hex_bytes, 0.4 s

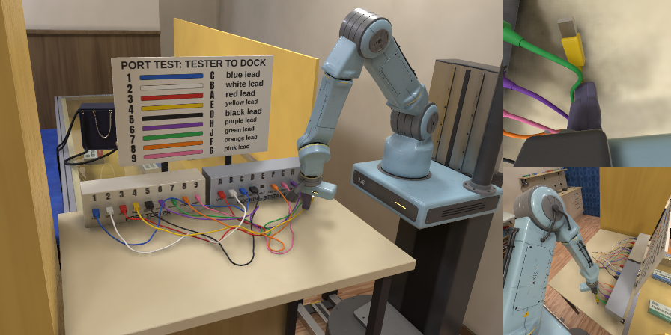R 190 583 1162, 2 98 21, 91 7 -40, 0. Base. Camera 599, 2 38 93, 100 -5 0

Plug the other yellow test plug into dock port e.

7438EB7CD8237F675AFFF800800800
